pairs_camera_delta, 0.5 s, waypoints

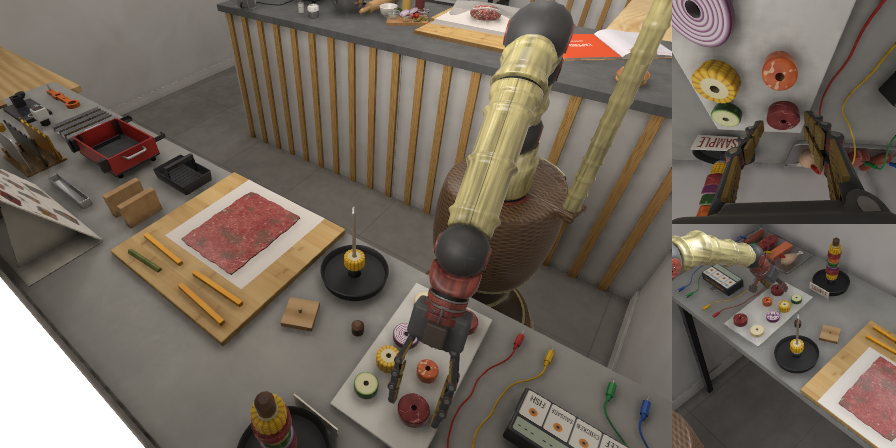R 138 304 707, -21 95 24, 89 29 -35, 66. Base. Camera 759, -4 -73 -68

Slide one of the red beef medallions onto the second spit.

position x=-2 y=+7 z=+4 rotation rx=-0.8 ry=+0.5 rz=+0.3 grip=-16 | base forward=+0 left=+0 turn_left=+0.0
